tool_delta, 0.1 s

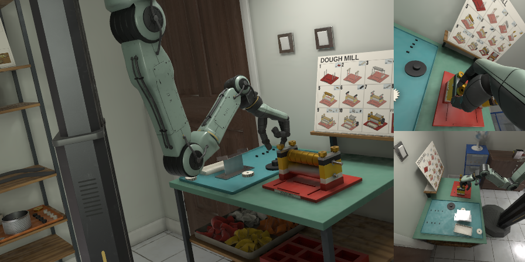R 224 390 1490, 0 100 0, 97 0 26, 18, tips 20 30 148, 21 81 150, 8 52 89, -13 48 80. Base. Camera 1300, -3 20 98, 99 16 0

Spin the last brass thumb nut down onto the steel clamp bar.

R476494500500500497501t499501500i498502500m500500500r500500500 B500500499
